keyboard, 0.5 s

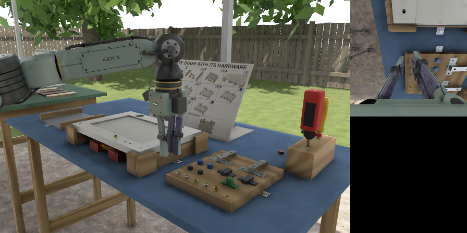R -16 270 709, 0 100 0, 70 0 71, 19. Base. Camera 360, 0 26 97, 100 0 0

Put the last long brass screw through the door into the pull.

> d82 f19 s74
